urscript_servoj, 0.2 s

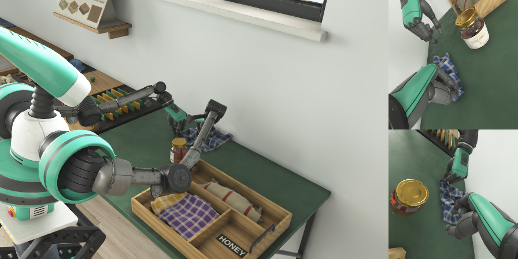R joints 72 17 -30 66 60 -83 -44, 674 -109 89, 10 -4 -99, 40 91 0, 20, tips 15 23 124, 15 71 126, 6 44 75, -10 40 66, -21 39 60. L joints 76 6 -30 44 61 -81 -64, 681 64 29, 5 1 -100, -19 98 0, 0, tips 14 -37 124, 17 -52 126, 7 -45 63, -10 -43 56, -22 -42 51. Torso joints 167. Base. Camera -263 -935 888, 62 59 -52, 70 -71 5
servoj([1.2516, 0.3020, -0.5265, 1.1591, 1.0455, -1.4499, -0.7730]) # right
rq_move(202) # right
set_thumb([0.015, 0.023, 0.124]) # right
set_index([0.015, 0.071, 0.126]) # right
set_middle([0.006, 0.044, 0.075]) # right
set_ring([-0.010, 0.040, 0.066]) # right
set_little([-0.021, 0.039, 0.060]) # right
servoj([1.3245, 0.1132, -0.5154, 0.7623, 1.0728, -1.4210, -1.1169]) # left
rq_move(255) # left
set_thumb([0.014, -0.037, 0.124]) # left
set_index([0.017, -0.052, 0.126]) # left
set_middle([0.007, -0.045, 0.063]) # left
set_ring([-0.010, -0.043, 0.056]) # left
set_little([-0.022, -0.042, 0.051]) # left
set_torso([0.167])
set_base([0.000, 0.000, 0.0000])

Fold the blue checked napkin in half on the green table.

servoj([1.2514, 0.3016, -0.5269, 1.1575, 1.0452, -1.4490, -0.7738]) # right
rq_move(201) # right
set_thumb([0.015, 0.022, 0.124]) # right
set_little([-0.021, 0.039, 0.059]) # right
servoj([1.3186, 0.1402, -0.5062, 0.8087, 1.0794, -1.4545, -1.1013]) # left
set_thumb([0.017, -0.056, 0.117]) # left
set_index([0.020, -0.032, 0.117]) # left
set_little([-0.021, -0.041, 0.052]) # left
set_base([0.000, 0.000, 0.0003])
